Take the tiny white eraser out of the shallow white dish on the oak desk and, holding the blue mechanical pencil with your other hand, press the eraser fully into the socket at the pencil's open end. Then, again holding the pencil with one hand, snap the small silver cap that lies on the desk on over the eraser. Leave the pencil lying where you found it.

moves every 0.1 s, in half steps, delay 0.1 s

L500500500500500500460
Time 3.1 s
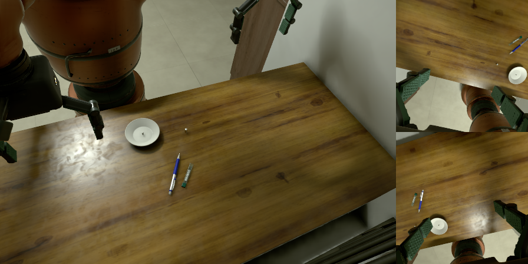C555 R444608312500600500407500462138e364555351 L550598396500600500408500462138e552552483

L494506493500502500460
L484514482500504500460
L466532462500510500460
L447550438500514500460
R498498501 L431566420500520500460
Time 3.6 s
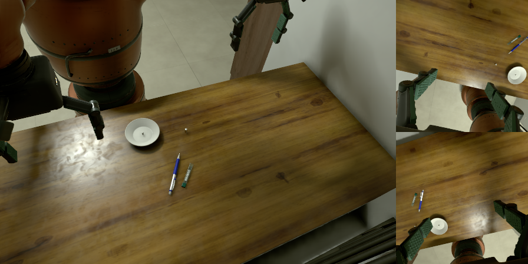C555 R444608312500600500407500462138e364555351 L546603391500600500406500466105e551551479

L421576406500522500460e479476410
L418582401498524501460e474478401
L415584399498524501460
L415584399498524501460
L415584398498524501460
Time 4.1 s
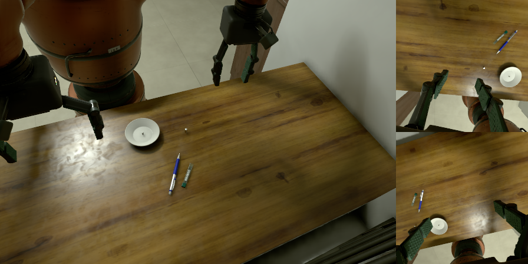C555 R443608312500600500407500462138e364555351 L530619371500600501402500481059e546547458

L415584398498524501464e461506386
L415584398496526501500e458516383
L415584398496526501500e452520383
L415584398496526501500
L415584398498524501500
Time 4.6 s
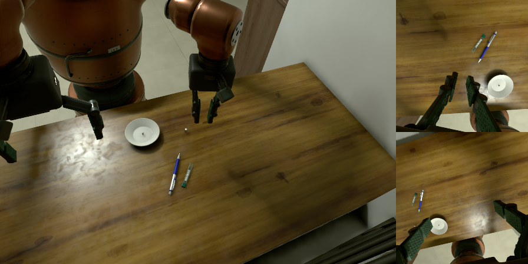C555 R443608312500600500407500462138e364555351 L513636351500600501400500499023e537550434

L415584399498524501500
L424584409498522501500e442550398
L437586426496518501500
L458584448496512501500
L477580469
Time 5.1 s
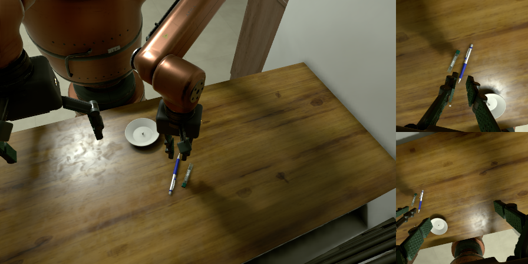C555 R443608312500600500407500462138e364555351 L498654333500600501401500513023e526560414

L490568486
L496554495
L498532499
L500516500
hold
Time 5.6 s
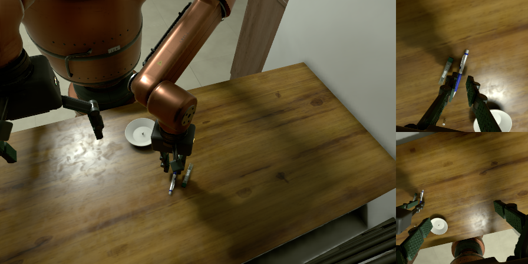C555 R443608312500600500407500462138e364555351 L497664331500600500401500514023e526566410

L501500502
L501500502
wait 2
L503502503500502500500
L507506504500504500500e500498500
L510508505500506500500
L507510504
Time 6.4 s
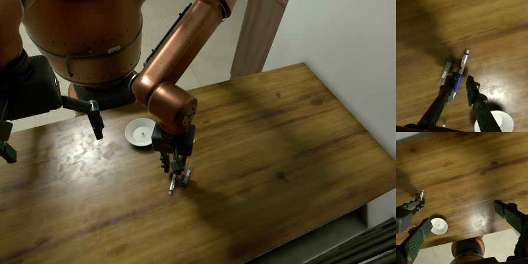C555 R443608312500600500407500462138e364555351 L498665332500600500401500516023e526566410

L505512503
L502514501
L500514500
L500514500
L498514501
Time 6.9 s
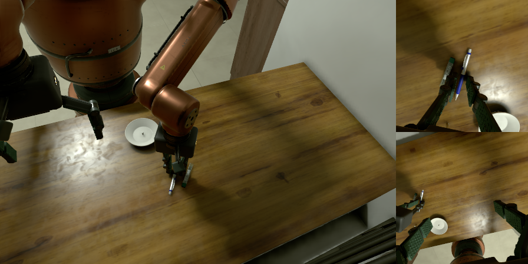C555 R444608312500600500407500462138e364555351 L499668332500600500401500517023e527567410

L500514500
L500514500
L500500500
hold
hold
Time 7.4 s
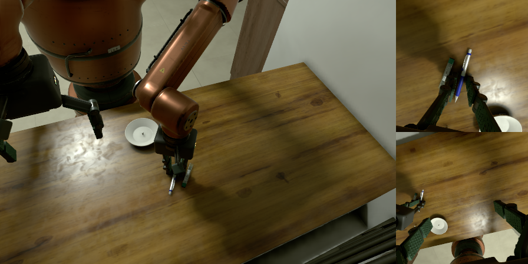C555 R443608312500600500407500462138e364555351 L499669332500600500401500517023e527568410

hold
hold
hold
L500500500500500500477
hold
hold
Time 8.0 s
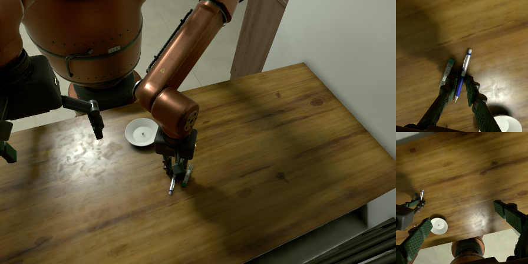C555 R443608312500600500407500462138e364555351 L499669332500600500401500517016e527568410

hold
hold
hold
hold
L501498502
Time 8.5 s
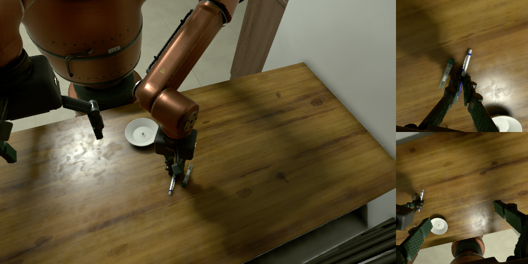C555 R443608312500600500407500462138e364555351 L499669332500600500401500517009e527568410

R501500502500500500460
R502504508500500500460 L501492502
R509512516500500500460 L500482500
R518526532500500500460 L502466501496504501500
R527542551500500500460 L508450506493508504500
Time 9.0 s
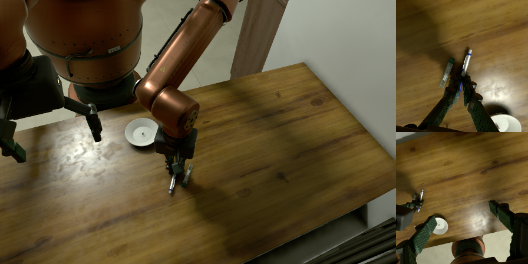C555 R445610314500600500407500462113e364556351 L499667332500600500402500517008e527567411

R536558567500500500460 L522446512483520513500
R543566577500500500460 L537452519473534522500
R546570582500500500460 L550462523461546532500e609510621
R548570586500500500460 L560472529455554538500e616530635
R548570586502500499460 L563474532451558541500
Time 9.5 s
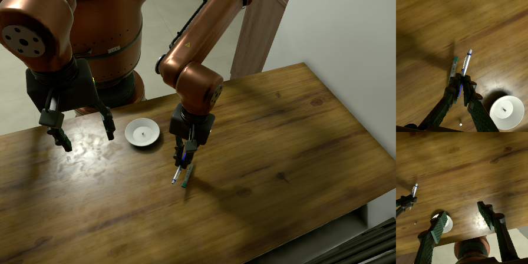C555 R453623329499600499407499462068e366558349 L506658336483597483409491541008e543566428

R545570585502500499460e529510498 L566476533449560541500
R545572583501500498460e535510498 L568476533449560541500
R545572583 L570476532449560541500
R545572585 L568474533449560541500
R547572584 L565474531449558541500
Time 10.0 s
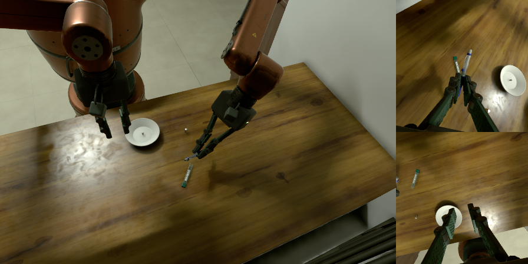C555 R462637346500600500407500462022e373560349 L519654342446577467438489578008e559581451

R544572581 L553476526456550535500
R540572574 L541482521465540529500
R531572558e546524501 L525488514478526517500e506550498
R520572542e535524498 L510494507488514510500
R513564523
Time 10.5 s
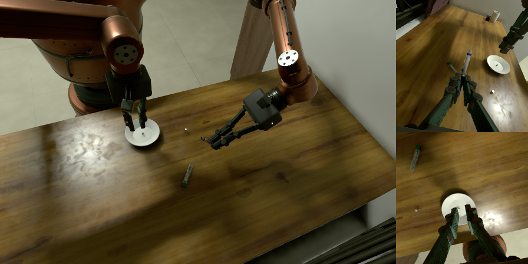C555 R470652360500600500407500462019e384565349 L528650346425558468461500592008e562594453

R503550512
R501532504
hold
hold
hold
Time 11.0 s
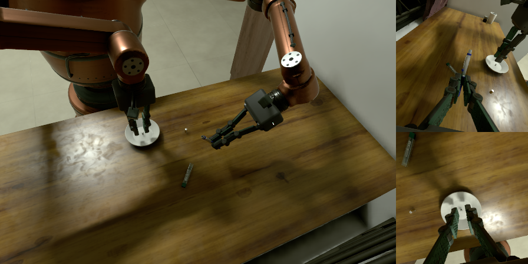C555 R471659361500600500407500462019e386568348 L528650346424557469462500592008e562595453

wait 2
R498500501
R499506504
R498512509
R500520515
R499526517
R498528515
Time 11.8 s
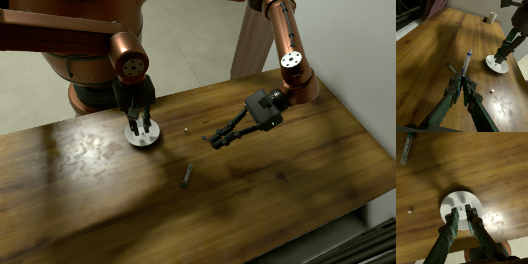C555 R471661362500600500407500462019e386569348 L528650346424557469462500592008e562595453

R499526511
R499520504
R501514502
hold
R500504500
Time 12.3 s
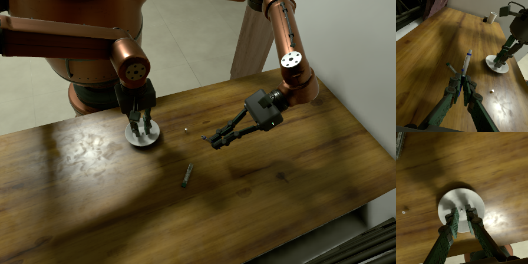C555 R471666364500600500407500462019e387572348 L528650346424557469462500592008e562595453

hold
R498500501500500500481
hold
hold
hold
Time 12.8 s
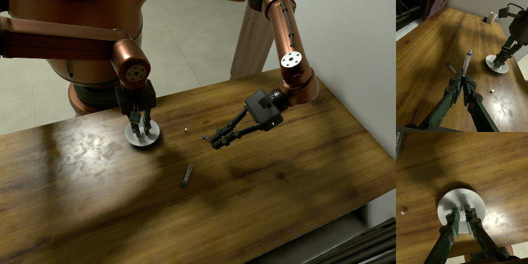C555 R471666364500600500407500462008e387572347 L528650346424557469462500592008e562595453

hold
hold
hold
hold
hold
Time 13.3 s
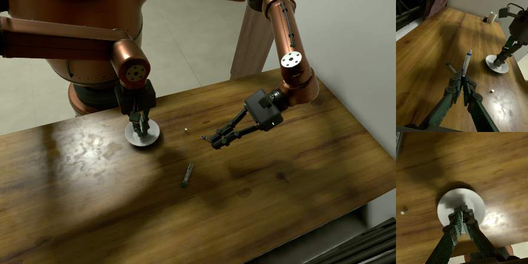C555 R471666364500600500407500462004e387572347 L528650346424557469462500592008e562595453

hold
R500490500
R502476499
R509450495498500494500
R520426488497502488500e479460508
R540404474492506473500
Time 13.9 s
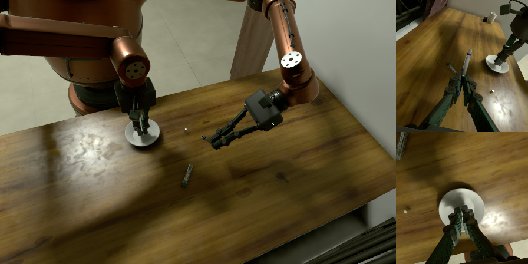C555 R472662364502600500407501462004e386569348 L528650346424557469462500592008e562595453

R562388462488508460500
R581382448487510446500
R595382440484512438500
R607392430483512432500e454498492
R615406428483514432500e470514488
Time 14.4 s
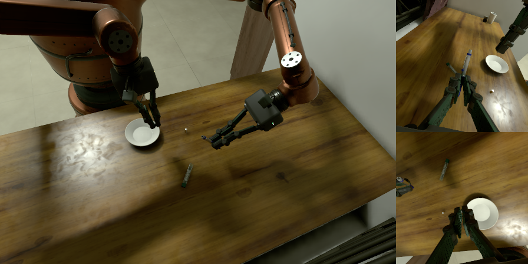C555 R484642356528596492409523466004e378563348 L528650346424557469462500592008e562595453

R612430433484512436500e487528485
R600454442487510446500
R579486463489506462500
R556512478
R537524491497500488500
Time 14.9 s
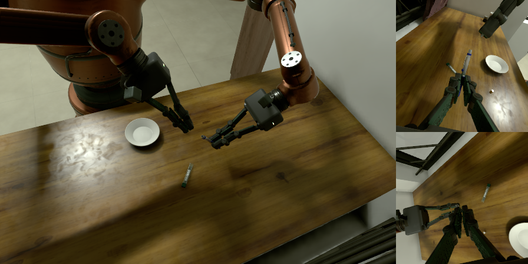C555 R506628342562575478423555469004e377570346 L528650346424557469462500592008e562594453

R522520498
R511512501
hold
hold
R500500500
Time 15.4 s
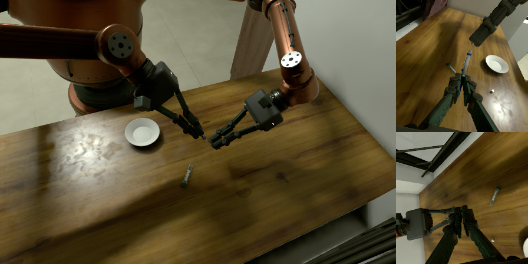C555 R510632342565573478424557469004e379573345 L528650346424557469462500592008e562594453

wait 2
R503506503
R508512506
R508514506
R508512506
R504508505
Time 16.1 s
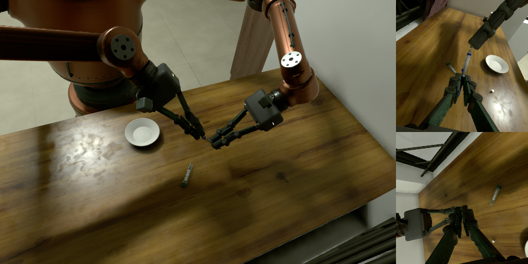C555 R512634342565573478424557469004e381574345 L528650346424557469462500592008e562594453

R502504506
R500504506
R500504506505496503500
R501504502514490506500
R501502498526482511500
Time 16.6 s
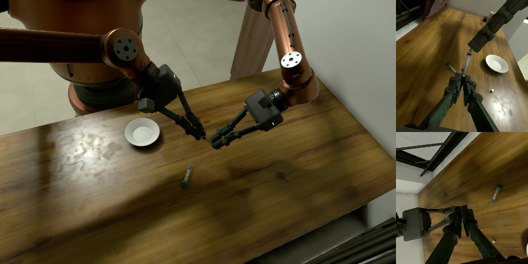C555 R512634343565573478424557469004e381575345 L528650346424557469462500593008e562594453

R503500495531476514500e514490506
R505500495533476513500
R506502498528480511500
R506504500521484509500
R506506498517486508500
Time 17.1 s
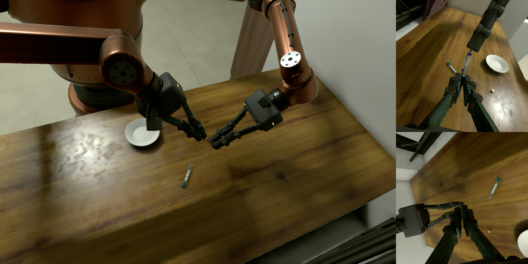C555 R512635342560580502424557469004e383575345 L528650346424557468462500592008e563594453

R506506498517486508500
R505506496519486507500
R505506496519488507500
R503504497512492505500
hold
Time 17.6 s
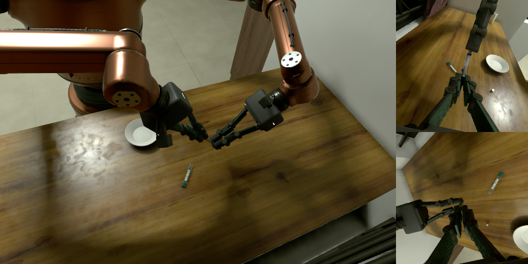C555 R514635341554582520424557469004e390582346 L528651346424557468461500592008e563595453

hold
R501504502500500500500
hold
hold
R498500501e502494501
R496496499500500500512
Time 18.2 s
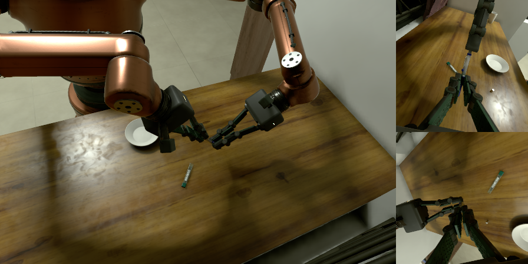C555 R514635341553582522424558469004e391582346 L528651346424557469462500592008e562595453

hold
R496498499
hold
R497498497
R493490498
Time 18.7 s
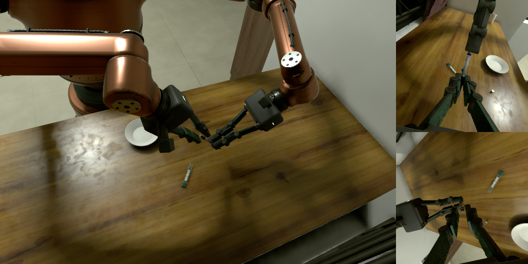C555 R513635341553582522424558469018e390581346 L528650346424557469462500592008e562594453

R489484497
R482480503498500507500
R477484513494500514500
R476506540489500528500
R478536569482500540500
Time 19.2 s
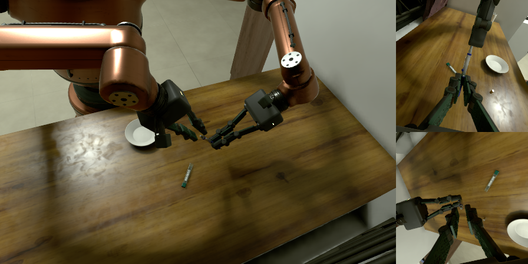C555 R510632342548586520421552468018e390577347 L528650346424557469462500592008e562594453

R484564596478500554500e586450552
R487582608474500562500e613456569
R489588607474500562500e627470580
R490588595476500555500
R493582569482500540500
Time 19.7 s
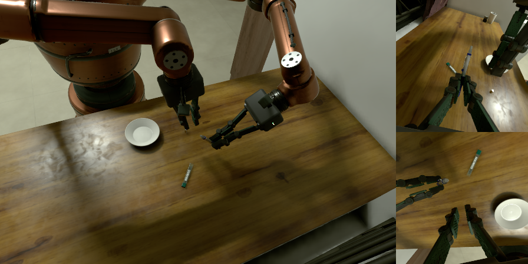C555 R507648362511599505408512462018e411570359 L528650346424557469462500592008e562595453

R494574543489500526500
R496558522
R496544509
R499524502
hold
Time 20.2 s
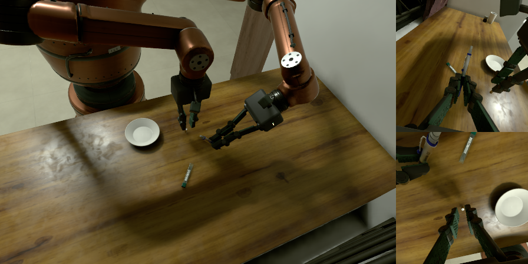C555 R507659368500600500408500462018e419575364 L528650346424557469462500592008e562594453

hold
hold
hold
R500484500
R499466498501500498500
R499436484504500491500e470468490
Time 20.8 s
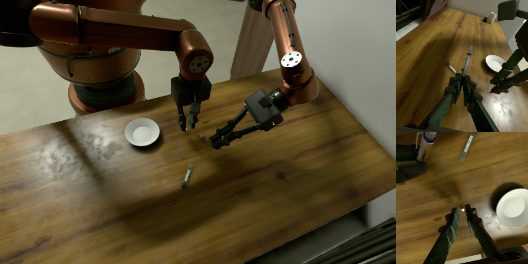C555 R507659368500600500408500462018e419574364 L528650346424557469462500592008e562595453

R500414463509500479500e446466472
R503398430516500462500e406470448
R504394403522500446500
R504396384527500436500
R505402380527500434500
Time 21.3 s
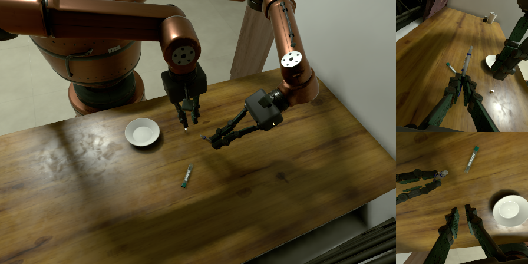C555 R507641357522597509410523463018e401570353 L528650346424557469462500592008e562594453

R512428397523500443500
R518458424518500455500
R523494462511500472500
R523516487
R520522503
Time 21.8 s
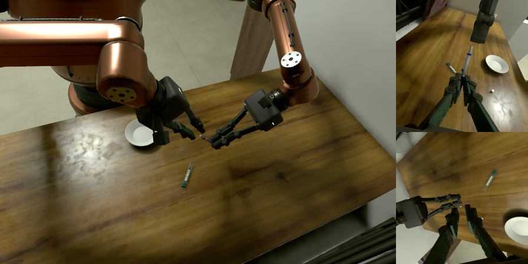C555 R510631340552583522424556468018e389580346 L528650346424557469462500592008e562594453

R514516506
R507510502
hold
hold
hold
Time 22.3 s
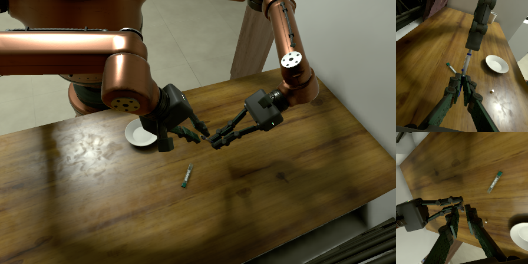C555 R513634340553582522424557469018e390581346 L528650346424557469462500592008e562594453

hold
hold
hold
R499498502
Re501490502
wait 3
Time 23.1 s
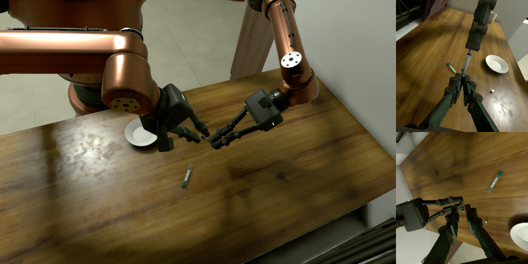C555 R513634340553582522424557469018e390580346 L528650346424557469462500592008e562595453

hold
R498498501500500500482
hold
hold
hold
hold
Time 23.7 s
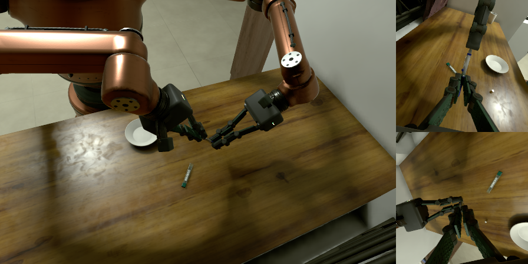C555 R513634340553582522424557469005e390580346 L528650346424557469462500592008e562594453

hold
hold
hold
hold
hold
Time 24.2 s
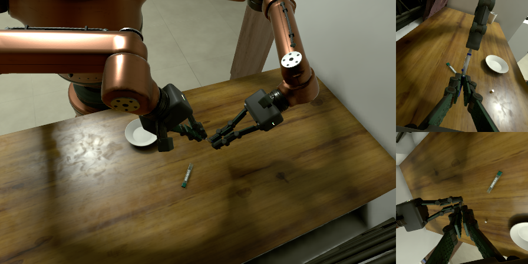C555 R513634340553582522424557469004e390580346 L528650346424557469462500592008e562595453

R500500500
R502504501
R503506503
R505508503
R505508503
R503506503
hold
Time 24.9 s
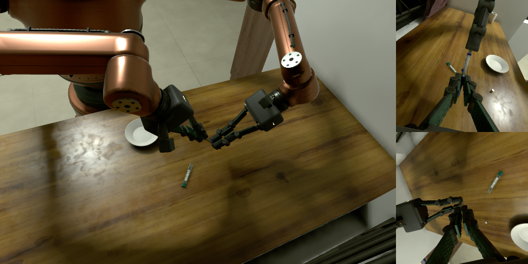C555 R513635341553582522424557469004e391581346 L528651346424557469462500592008e562595453

hold
R498498501
R496496501500500500512
hold
R498498501
hold
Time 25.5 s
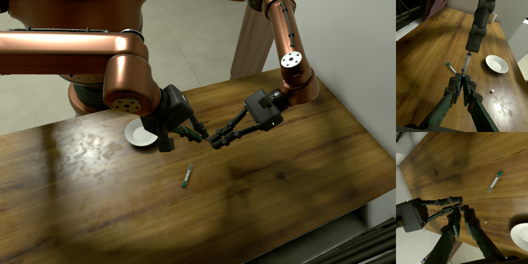C555 R513635341553582522424557469018e390581346 L528650346424557469462500592008e562594453

hold
hold
R494490500
R489484499
R482478503499500504500
R477484515495500512500
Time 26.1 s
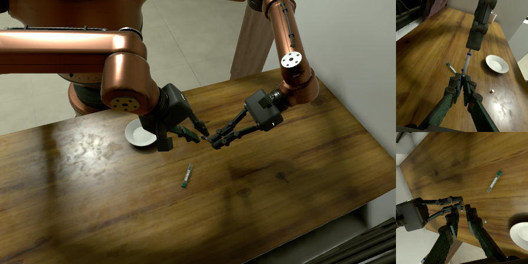C555 R512633340553582522424557469018e389580346 L528650346424557469462500592008e562595453

R477508542489500528500
R479538571483500542500
R484564596478500554500e588450552
R487580608474500562500e612454570
R488586605473500560500
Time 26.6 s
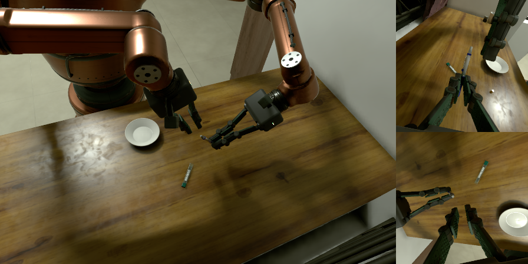C555 R508640354528595512412530464018e400571353 L528650346424557469462500592008e562595453

R490586595476500555500
R491582569482500540500
R492576544489500526500
R495560520
R496544509
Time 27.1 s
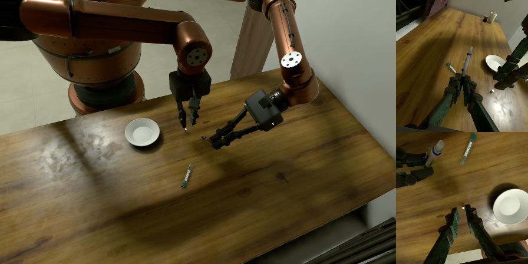C555 R506657368500600500408500462018e418573363 L528650346424557469462500592008e562595453

hold
R499510502500500500500
hold
hold
R500500500
hold
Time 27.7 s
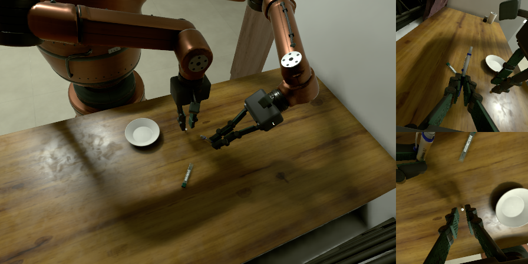C555 R506660368500600500408500462018e419575363 L528650346424557469462500592008e562595453

R499504502
R497510505
R496518509
R495526510e502502501
R495532510e504506501
R496530507
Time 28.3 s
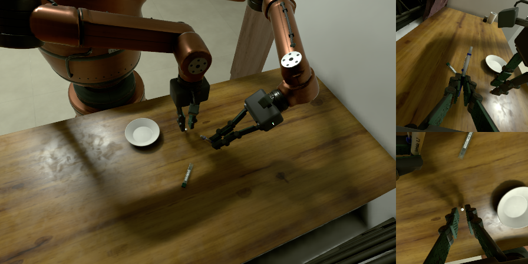C555 R506664369500600500408500462018e419575363 L528650346424557469462500592008e562594453

R499526504
R498522501
R500514500
hold
hold
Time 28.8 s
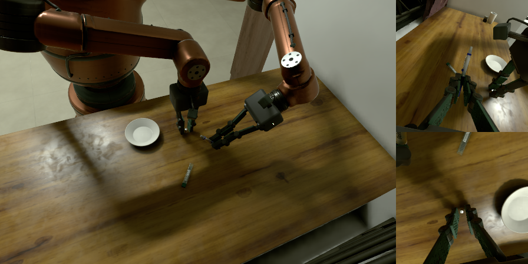C555 R506668370500600500408500462018e419578363 L528650346424557469462500592008e562595453

hold
R498498501500500500482
hold
hold
hold
R500500500
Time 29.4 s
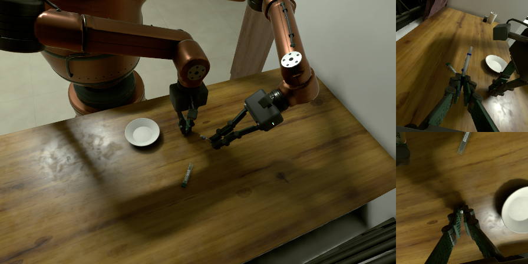C555 R506668370500600500408500462007e419578363 L528650346424557469462500592008e562595453

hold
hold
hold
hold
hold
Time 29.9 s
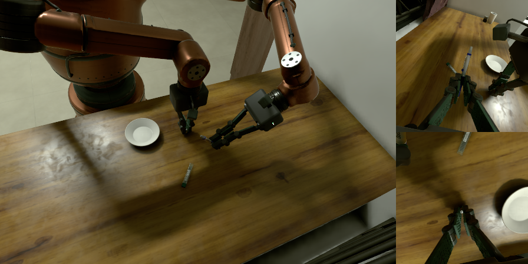C555 R506668370500600500408500462007e420578363 L528650346424557469462500592008e562595453

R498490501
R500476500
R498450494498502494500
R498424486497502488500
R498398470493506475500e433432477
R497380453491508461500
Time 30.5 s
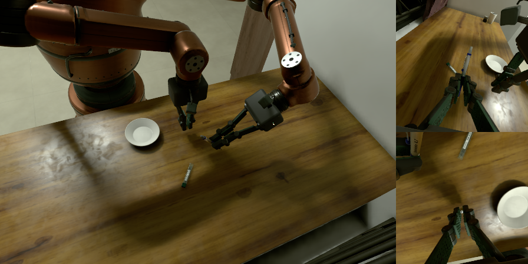C555 R506660368504600499407503463008e417574362 L528650346424557469462500592008e562595453

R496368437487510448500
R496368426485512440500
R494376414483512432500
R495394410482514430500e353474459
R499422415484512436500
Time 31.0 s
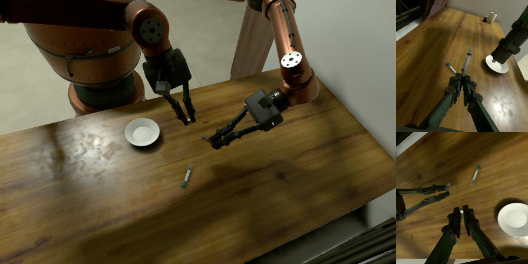C555 R505632352544588485413538468008e388559353 L528650346424557469462500592008e562595453

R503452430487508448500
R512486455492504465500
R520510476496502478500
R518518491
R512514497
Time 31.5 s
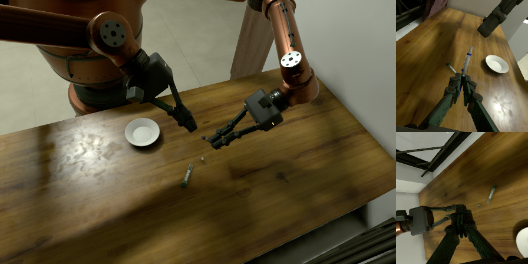C555 R507628343564573478424557469000e377564348 L528650346424557469462500592008e563595453

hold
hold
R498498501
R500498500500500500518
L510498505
